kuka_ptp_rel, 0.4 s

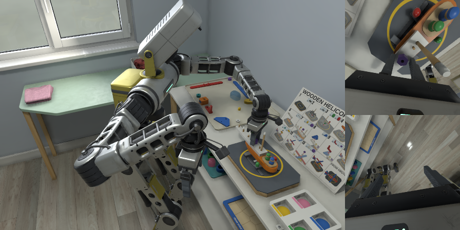R joints 132 82 -103 110 106 -115 30, 331 -400 340, 0 0 -100, 0 -100 0, 110. L joints 86 27 -97 85 87 -81 37, 486 105 110, 0 1 -100, -37 -93 0, 38. Torso joints 395. Base. Camera 476 -904 917, -30 77 -57, 94 34 -4

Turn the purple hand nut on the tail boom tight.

L: PTP_REL {A1 0.12, A2 0.16, A3 -0.24, A4 -0.11, A5 0.44, A6 0.52, A7 21.35}
L: GRIP(21.4)
